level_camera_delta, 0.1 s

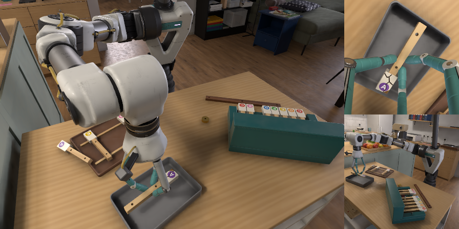R -52 463 273, 0 100 0, -66 0 75, 15, tips 0 -16 199, 11 7 199, -11 7 198. Base. Camera 536, 0 65 76, 100 0 0

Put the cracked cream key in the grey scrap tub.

R504504505500500500485t500504499i498498499m501497499 B500500500
